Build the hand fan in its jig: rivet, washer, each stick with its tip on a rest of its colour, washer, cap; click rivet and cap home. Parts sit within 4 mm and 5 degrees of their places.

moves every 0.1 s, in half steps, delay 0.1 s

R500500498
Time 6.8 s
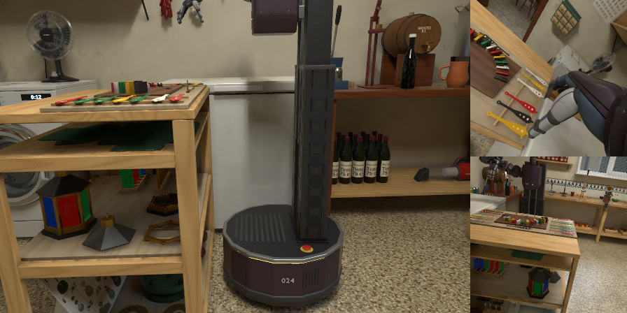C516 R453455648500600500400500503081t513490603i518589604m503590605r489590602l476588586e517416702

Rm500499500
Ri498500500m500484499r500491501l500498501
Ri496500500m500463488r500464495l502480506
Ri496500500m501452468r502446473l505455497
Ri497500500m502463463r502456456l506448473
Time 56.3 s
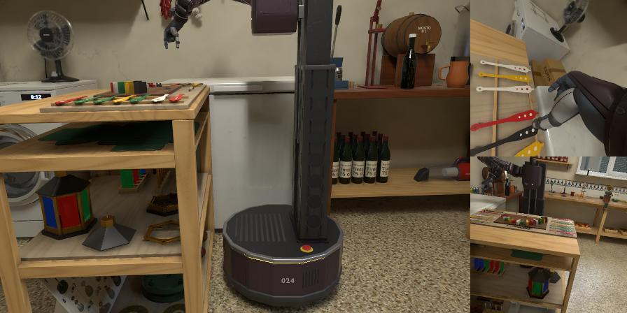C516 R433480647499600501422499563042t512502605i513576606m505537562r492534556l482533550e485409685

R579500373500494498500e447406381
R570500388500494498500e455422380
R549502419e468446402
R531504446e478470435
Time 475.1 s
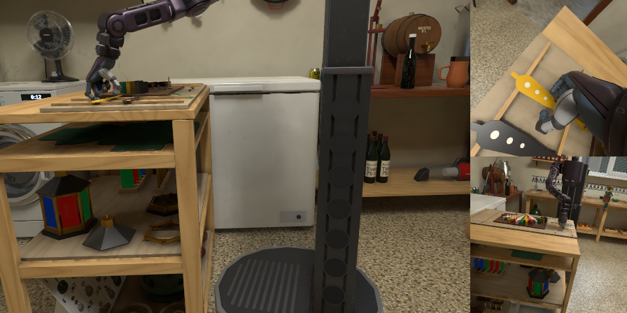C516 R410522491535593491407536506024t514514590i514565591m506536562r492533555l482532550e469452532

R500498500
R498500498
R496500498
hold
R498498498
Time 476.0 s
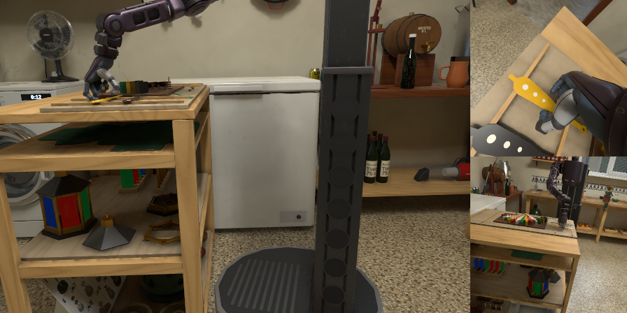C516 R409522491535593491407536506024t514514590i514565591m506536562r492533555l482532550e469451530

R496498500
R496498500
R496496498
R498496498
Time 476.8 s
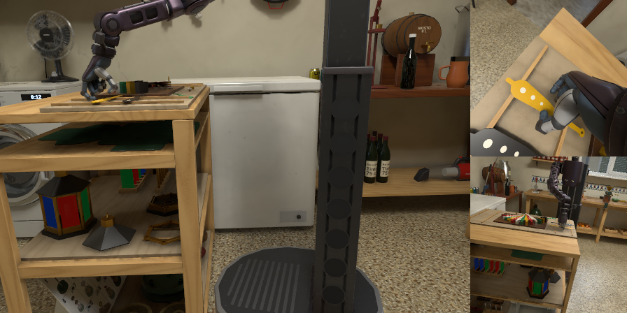C516 R407521491535593491407536506024t514514590i514565591m506536562r492533555l482532550e468451528

R502478500
R502472498
R502468500
R500470498
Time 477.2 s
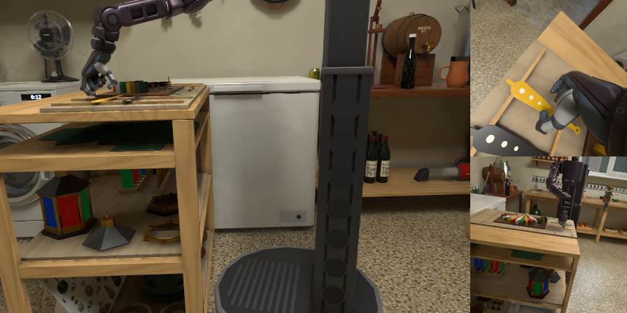C516 R407517491535593491407536506024t514514590i514565591m506536562r492533555l482532550e468449532

R502480500
R502490498
hold
hold
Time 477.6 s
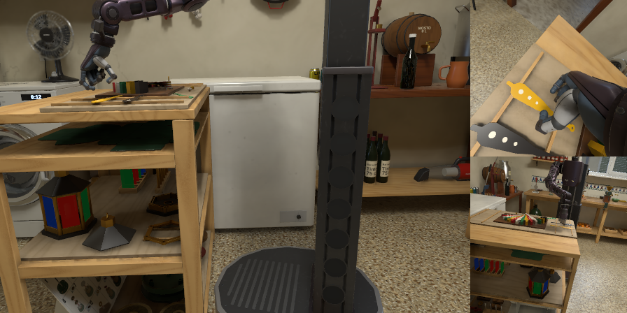C516 R407514491535593491407536506024t514514590i514565591m506536562r492533555l482532550e467448533

hold
R502492500t500504500i500495500
R502482500
R504466502e495480522
R510456503498498502500t500501500e492476535
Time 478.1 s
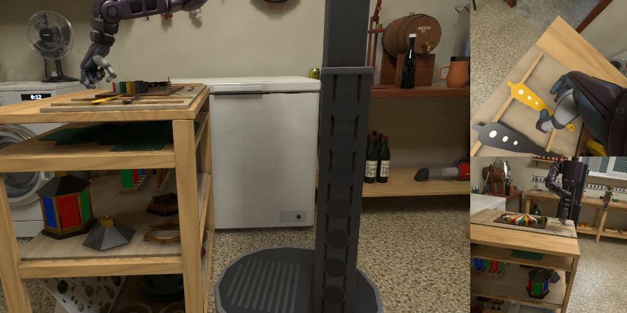C516 R407512492535593491407536507019t514517590i514561591m506536562r492533555l482532550e467446535

R529462514498492506500t500501500
R552474529499486510500t500499500i500498500
R581482547495480514500t500501500i500500501
R604480560493474518500
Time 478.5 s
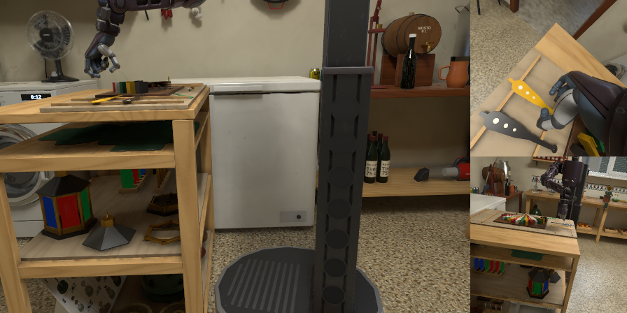C516 R414506495531595492405531500018t514518590i514560591m506536562r492533555l482532550e470445551

R620474569491470521500t500501500i500501500
R626468573489468523500
R626464573487468521500
R622464571487468521500e619476621
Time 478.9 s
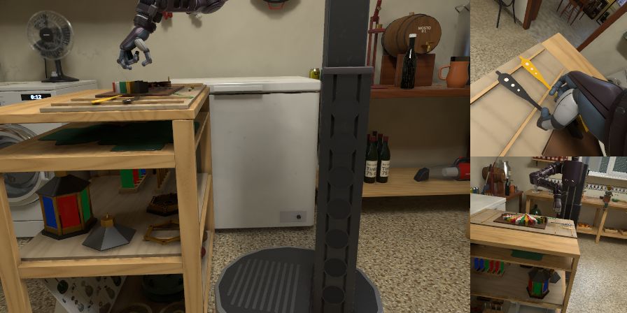C516 R438500511517598490404514478017t514519590i514560591m506536562r492533555l482532550e487444579

R612464566489470519500
R599466556489474515500
R575474542491480511500
R548484527494488506500
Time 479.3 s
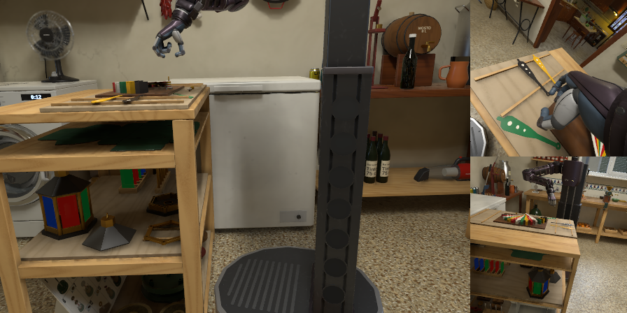C516 R456494521508599486407502462017t514519590i514560591m506536562r492533555l482532550e508439596

R521492513498494502500
hold
hold
hold
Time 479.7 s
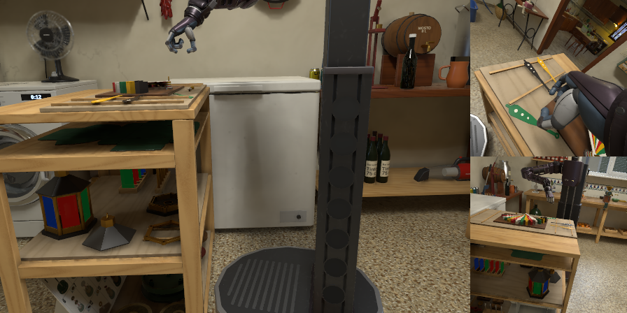C516 R460492524507598484409500459017t514519590i514560591m506536562r492533555l482532550e512437598

hold
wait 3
R500500496
hold
hold
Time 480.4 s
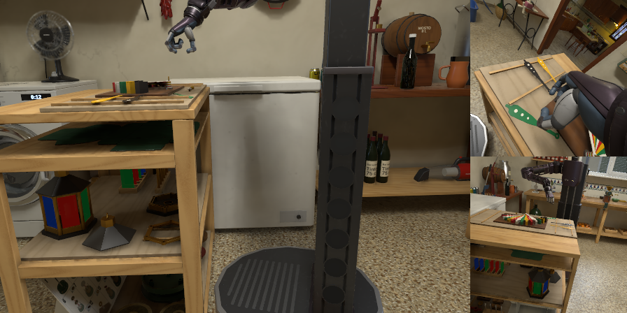C516 R460492524507598484409500459017t514519590i514560591m506536562r492533555l482532550e512437598

R500500498
hold
R500504498
R500514498e500512502
R500530498e500528502
R500546498e502544502
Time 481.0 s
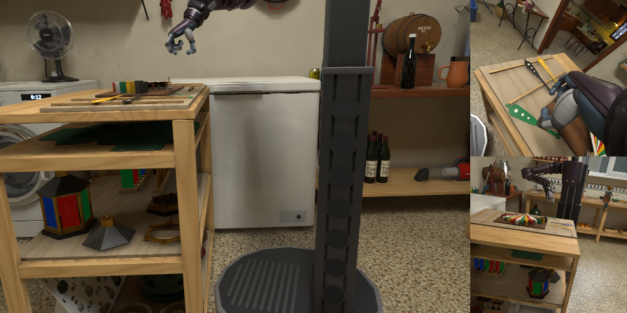C516 R460495524507598484409500458017t514519590i514560591m506536562r492533555l482532550e512440598

R500556498e504550500
R500552498e502546500
R502544498e502542502
R502544498e502544502
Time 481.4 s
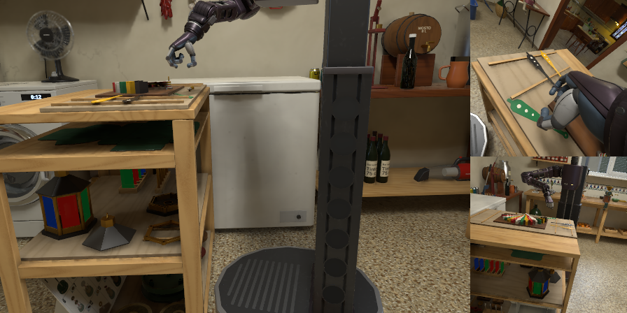C516 R460505524507598484409500459017t514519590i514560591m506536562r492533555l482532550e512449597

R502544498e502546502
R500548498e502548500
R500544498e502544500
R500540498e502540500
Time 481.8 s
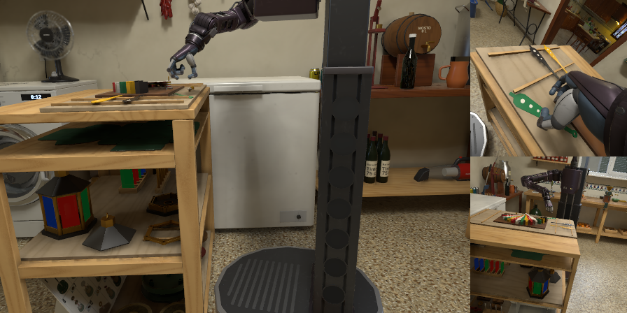C516 R460514524507598484409500459017t514519590i514560591m506536562r492533555l482532550e512458597

R500536498e500538502
R500532498e500536502
R500524498e500528504
hold
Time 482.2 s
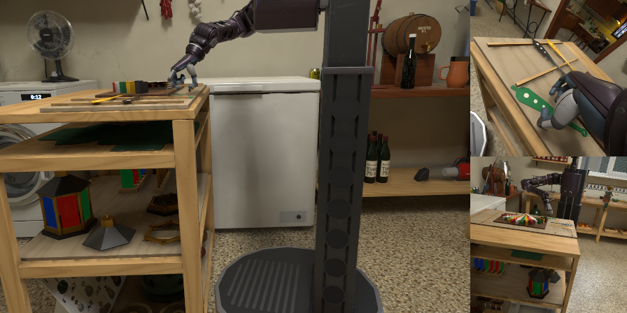C516 R460521524507598484409500458017t514519590i514560591m506536562r492533555l482532550e512465598

hold
hold
hold
hold
hold
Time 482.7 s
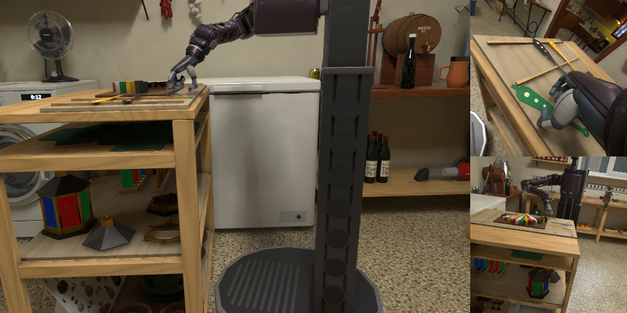C516 R460521524507598484409500459017t514519590i514560591m506536562r492533555l482532550e512465598

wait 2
R502508496
R502516496
R502522496
R500520498
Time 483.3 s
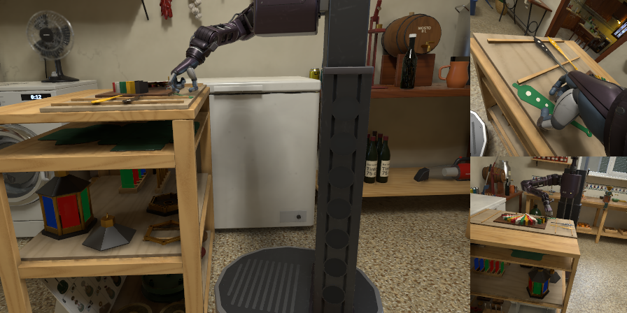C516 R460523524507598484409500459017t514519590i514560591m506536562r492533555l482532550e512467597

R500514498
R500510498
hold
hold
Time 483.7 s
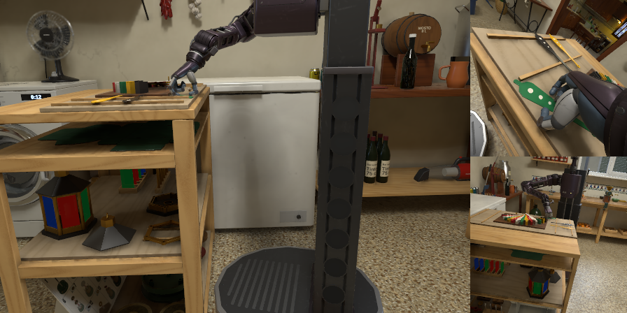C516 R460525524507598484409500459017t514519590i514560591m506536562r492533555l482532550e512468597

hold
Rt501505500i501495500
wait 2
Ri500495500
Rt500499500i500499500
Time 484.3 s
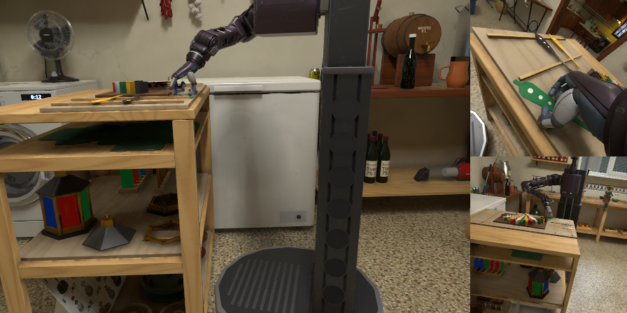C516 R460525524507598484409500459013t514521590i515556592m506536562r492533555l482532550e512468597

Rt500500499i500498499m500500499r500501498l500501499
Rm500500498r500500498l500500498
Rt500502500i500497500m500500497r500500498
Rr500500498l500500498
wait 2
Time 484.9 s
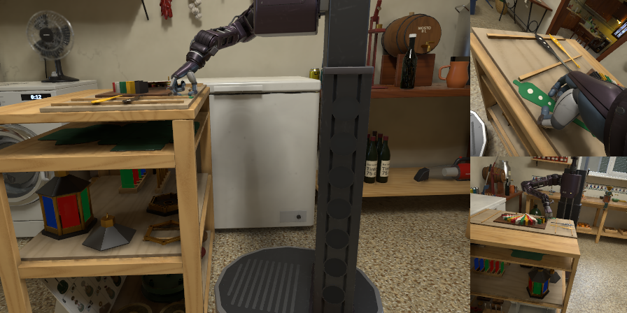C516 R460525524507598484409500458012t514521591i514556592m506536559r492534552l482533547e512468597

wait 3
R500498498
R500490498
R500480498
R500470498
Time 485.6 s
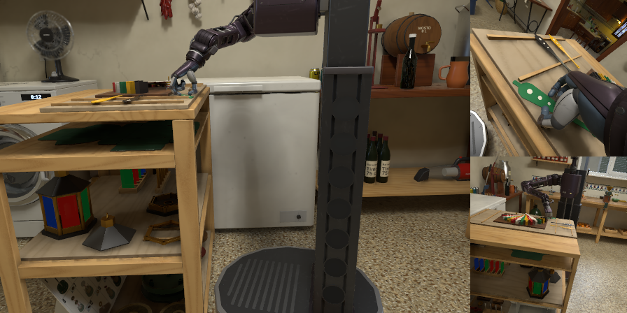C516 R460524524507598484409500459012t514521591i514555592m506536559r492534552l482533547e512467597

R502462498
R500454498
R500452498
R500456498
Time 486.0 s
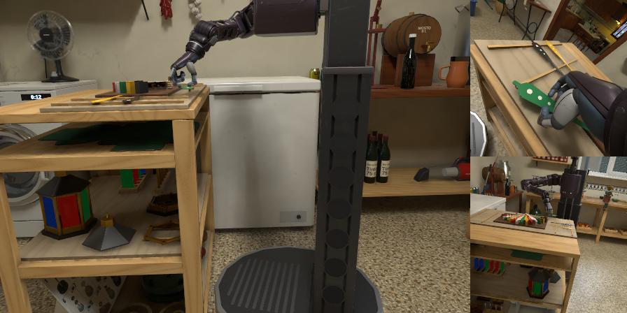C516 R460516524507598484409500459012t514521591i514555592m506536559r492534552l482533547e511463598

R500468498
hold
R500496498
hold
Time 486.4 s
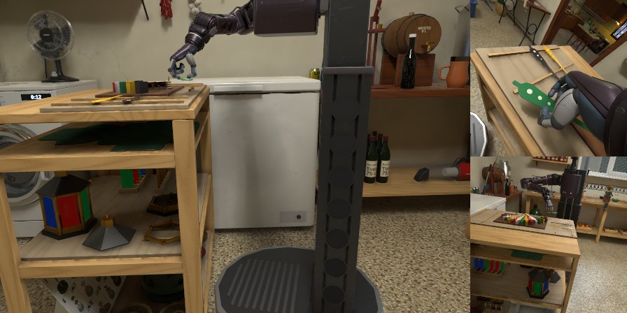C516 R460512524507598484409500459012t514521591i514555592m506536559r492534552l482533547e511461599

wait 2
R498492500500502500500
R494482504500506500500
R477470515500520500500
R460466530500534500500
R435474548500554500500
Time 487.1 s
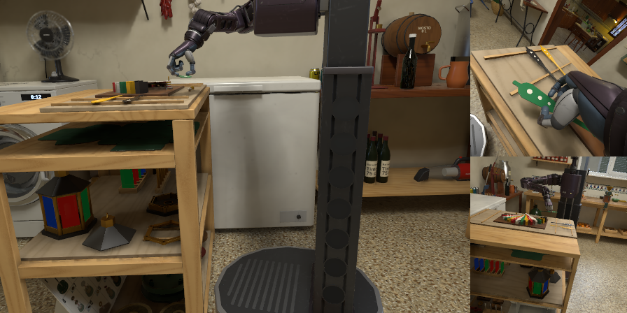C516 R457508526506598483406500466012t514521591i514555592m506536559r492534552l482533547e511459599

R416486563498570500500e482498493
R404494572498580500500e469500488
R398496576500584502500
R400500576500584502500
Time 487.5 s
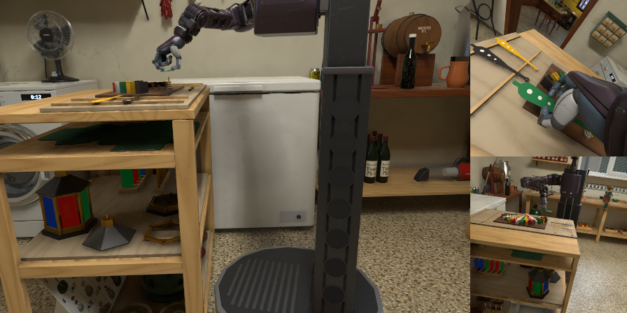C516 R441505538498598481401501511012t514521591i514555592m506536559r492534552l482533547e506459597

R406502572500582502500e444490473
R421506559500568502500e444476473
R438510544500552502500e453470477
R463514526500532500500e469480484
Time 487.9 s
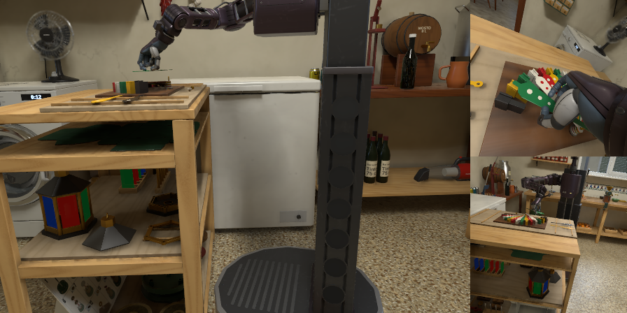C516 R423506551489598484418500557012t514521591i514555592m506536559r492534552l482533547e495456592

R483514513502516500500e483488491
Re494496496
hold
R502500496500500502500
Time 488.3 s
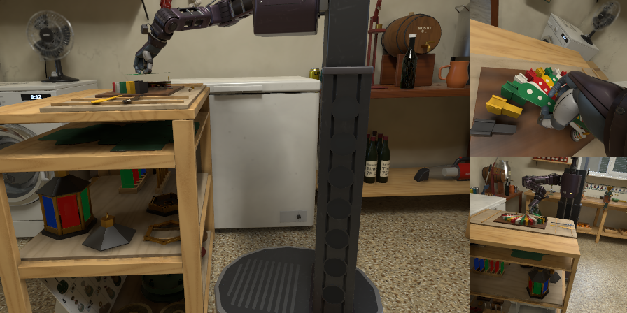C516 R419508554487598485424500565012t514521591i514555592m506536559r492534552l482533547e493455590

hold
R502500498
hold
hold
hold
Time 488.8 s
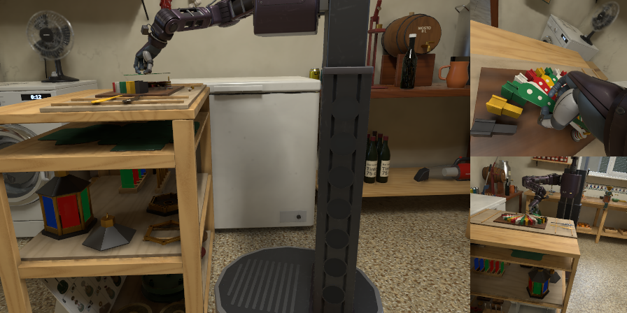C516 R420508554487598485424500565012t514521591i514555592m506536559r492534552l482533547e493455590

hold
R502498498
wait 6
R500504498
R500508498e496492498
R500512498500502500500e496492498
R500510498e496492498
R502514498e496496498
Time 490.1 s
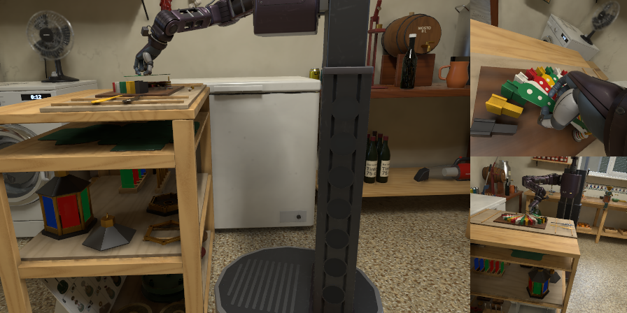C516 R419510554487598485425500566012t514521591i514555592m506536559r492534552l482533547e493454590

R502516498e500502500
R502512498
hold
hold
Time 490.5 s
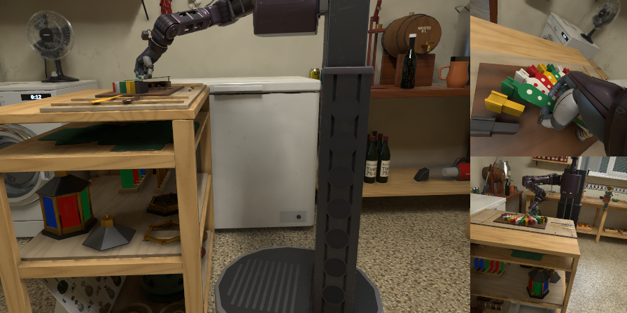C516 R419513554487598485425500566012t514521591i514555592m506536559r492534552l482533547e492455590

hold
hold
R502494500496498502500
R502492500492498504500
hold
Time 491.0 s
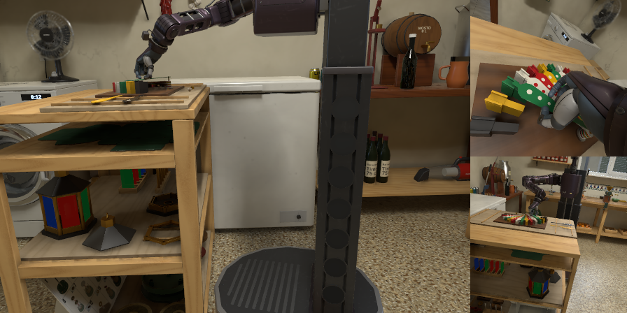C516 R419512554486597483424500566012t514521591i514555592m506536559r492534552l482533547e494454591

R502500498
R502504498500500502500
R502506498
hold
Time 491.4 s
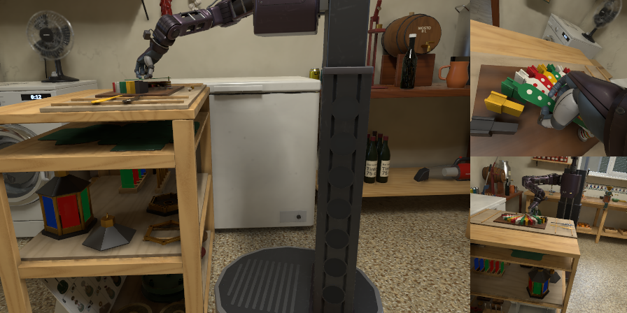C516 R420513554484597482424500566012t514521591i514555592m506536559r492534552l482533547e494455591

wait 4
R500500498
R500502498498500502500
R500506496
R500508498
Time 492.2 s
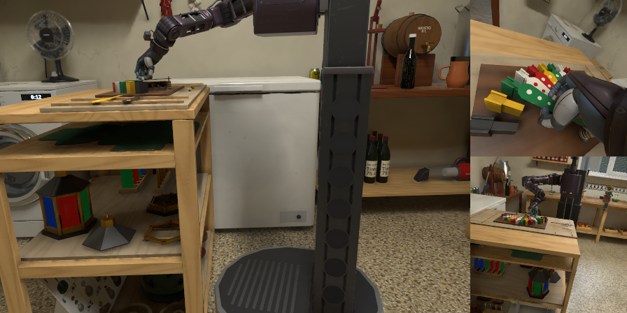C516 R419514554483597481424500565012t514521591i514555592m506536559r492534552l482533547e495456591

hold
hold
hold
hold
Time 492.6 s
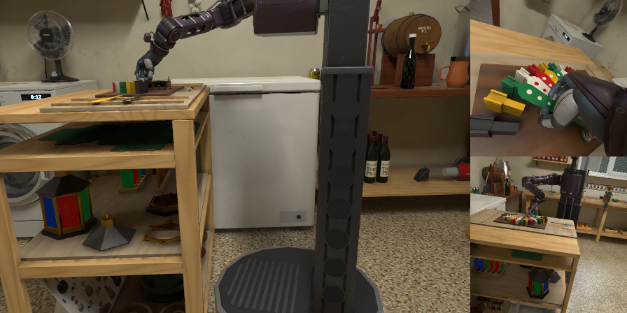C516 R419514554483597481424500565012t514521591i514555592m506536559r492534552l482533547e494456591

hold
Rt499501499i500499499
Rt501500500i500499500
Rt500498500i500502500
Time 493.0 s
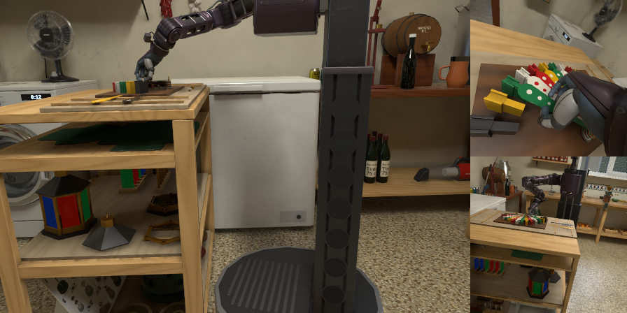C516 R419514554483597481424500565012t514521591i514555592m506536559r492534552l482533547e494456591

Rt500495500i500505500
Rt499491501i499510500m500500501r500500501l500500501
Rt499494500m500500502r500500502
Ri499505499m500500503
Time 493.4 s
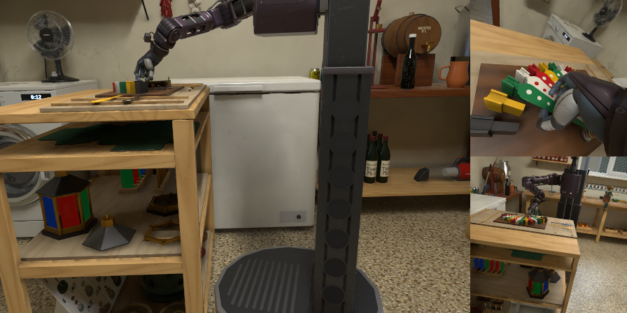C516 R419514554483597481424500565024t514514591i514564592m506536560r492534553l482533548e494456591

Rr500500502l500500501
Rl500500501
Rl500500501
Rr500500501l500500501
hold
Rl501500501
hold
R502494498
R502486498
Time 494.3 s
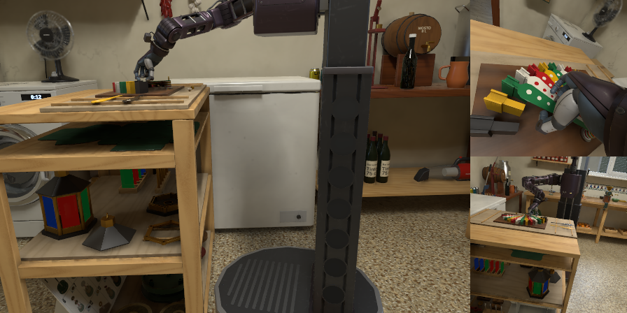C516 R419514554483597481424500565025t513514591i513565591m506536562r492534555l482533550e494456591

R502474496
R500460492
R497456476502494500500
R491466452502486498500
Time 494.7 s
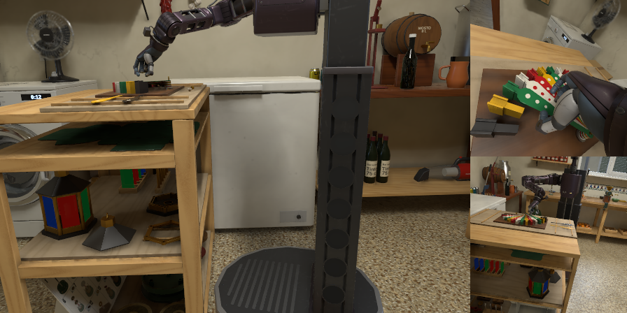C516 R419507552484597481423500564025t513514591i513565591m506536562r492534555l482533550e494454591

R485480417504476498500e458488470
R479490385504468498500e439494451
R476496361504462498500e430498438
R473500351504458498500e425500424
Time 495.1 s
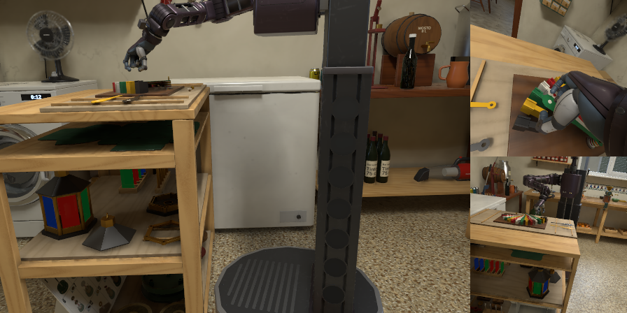C516 R416506533489597480413500549025t513514591i513565591m506536562r492534555l482533550e484452583

R473500347504458498500e429498418
R475502347504458500500e433500410
R475510353504458500500
R478526367504462500500
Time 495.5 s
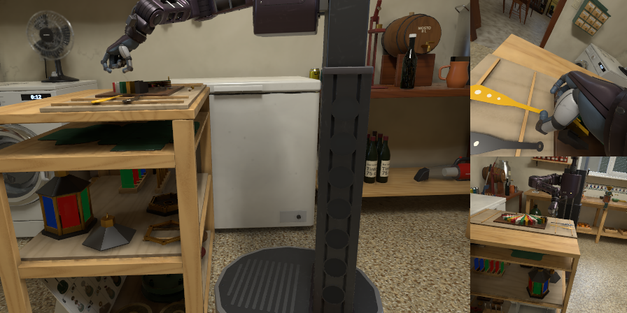C516 R410507501496598482402500519025t513514591i513565591m506536562r492534555l482533550e470452565

R484542395504470500500
R490552426502480500500
R494550460500488500500
R497540484e497520482
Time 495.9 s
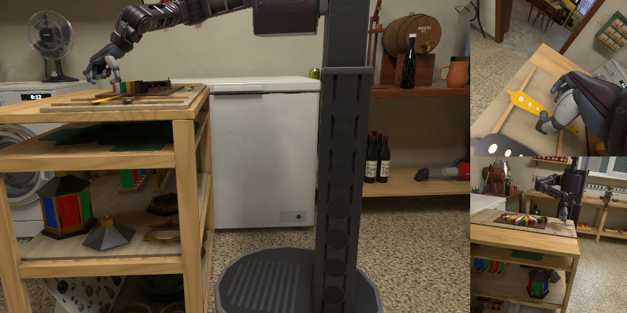C516 R408516488500598483400501506025t513514591i513565591m506536562r492534555l482533550e466458553

R502524496
R502508500500500502500
hold
hold
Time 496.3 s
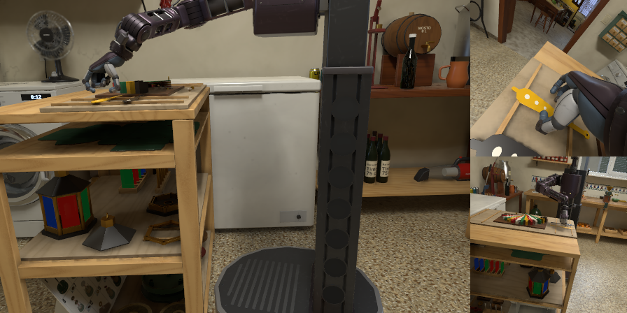C516 R408518488499598482400500506025t513514591i513565591m506536562r492534555l482533550e466460552

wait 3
R502500498
hold
hold
R502514500t501505500i501495500
R502528500502502500500
R502532500
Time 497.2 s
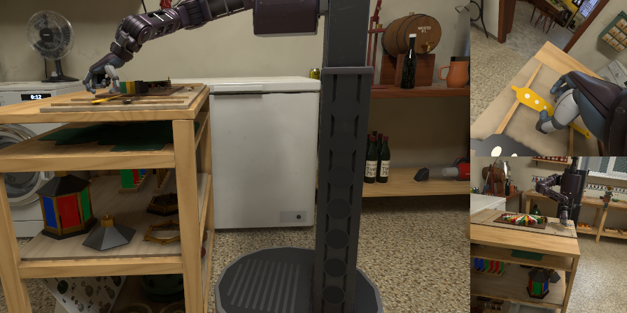C516 R408521489499598483400500507020t514517591i514562591m506536562r492534555l482533550e466461552

R502522498i500495500
Ri500495500
Rt499497500i500495500
Rt499496500i500495500
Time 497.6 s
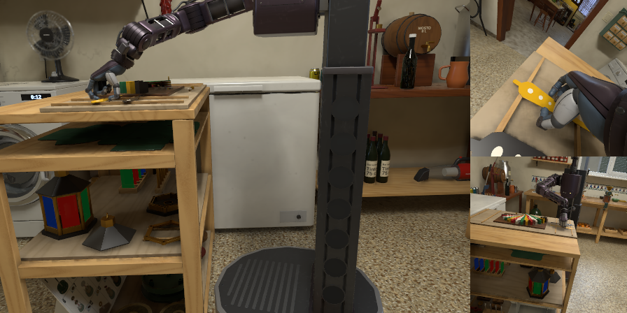C516 R408524489499599483400500507016t514517591i514556591m506536562r492534555l482533550e466463551

Ri500495500
Ri501495500
Ri501495500
Ri501495500
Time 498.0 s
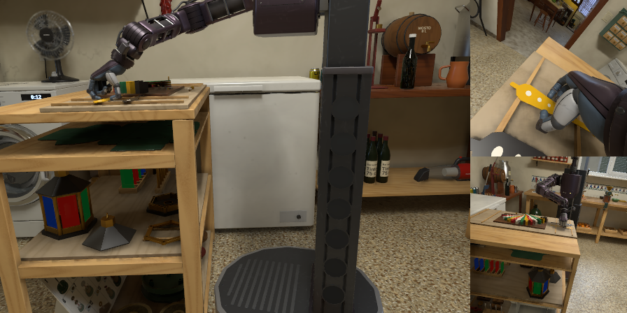C516 R408524489499599483400500507016t513515591i515551592m506536562r492534555l482533550e466463551

Rt500502499i500499499
Rt500503499m500500499r500500498l500500499
R502498498t500504499i500499499m500500498l500500498
R502490498m500500497r500500497
R502480498l500500498
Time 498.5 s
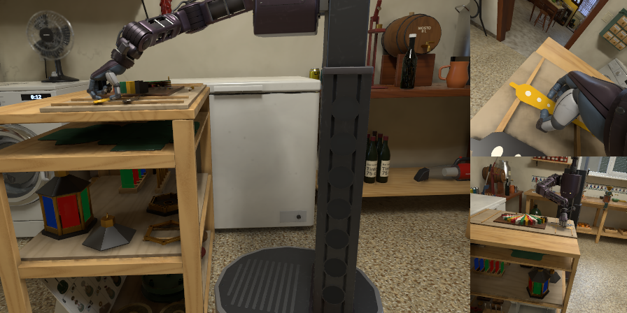C516 R409523488499599483400500507014t513517591i515551592m506536560r492534554l482533548e466463551

R500466500
R502456498
R502452498
R502458498e496472504
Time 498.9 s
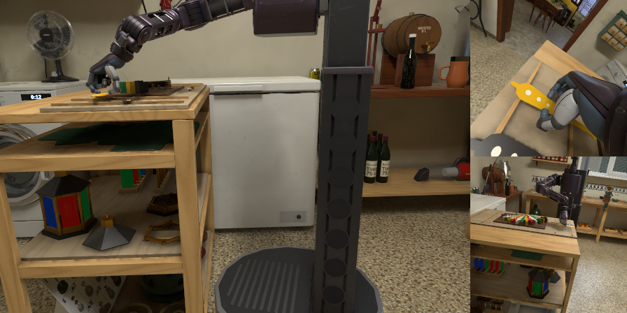C516 R408517488499599483400500507014t513517591i515551592m506536559r492534552l482533547e466459552

R500472498e498478504
Re498486500
hold
hold
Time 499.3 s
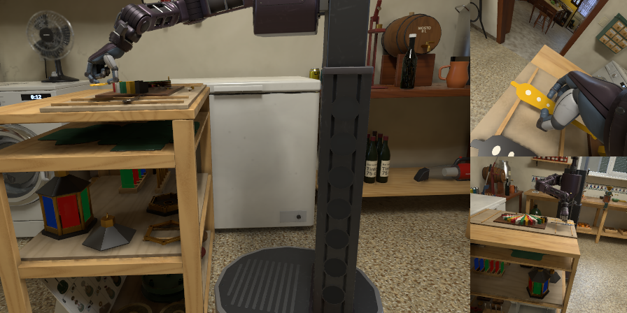C516 R408513488499599483400500507014t513517591i515551592m506536559r492534552l482533547e465456553

hold
R502492502i500496498m500500499r500501499l500501499
R504482508500502500500
R510468527500506500500
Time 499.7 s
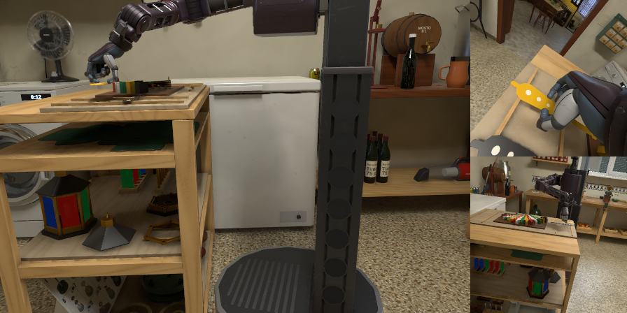C516 R408511489499599483400500507014t513517591i515551592m506536558r492534552l482534546e465455554

R515462551500510500500
R521468583500518500500
R526480607500522500500e541484582
R531492622500526500500e553488591
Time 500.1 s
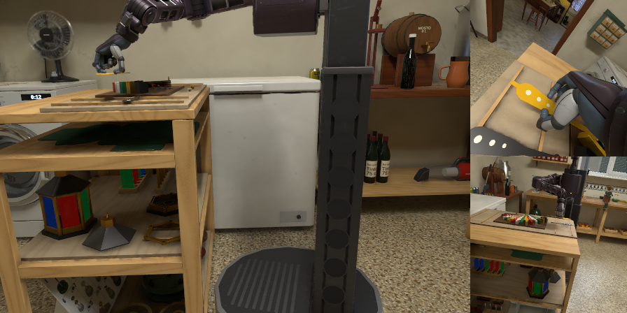C516 R412505507496599483402500520014t513517591i515551592m506536558r492535551l482534546e470452565

R534498628500528500500e561492591
R534500628500528500500e563494580
R532500628500528500500
R531498624500526498500
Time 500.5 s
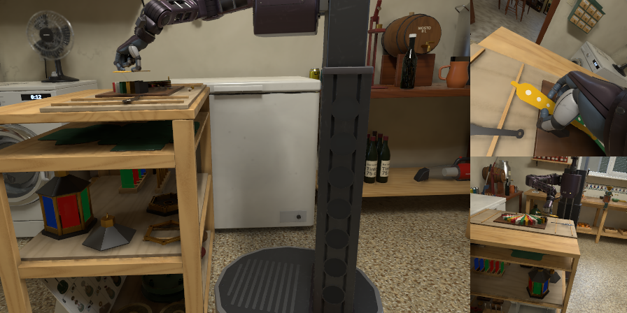C516 R417505529493598483406500535014t513517591i515551592m506536558r492535551l482534546e483450582

R531500618500526498500
R526506597500522500500e559496547
R520510573502516500500
R511514543502510500500
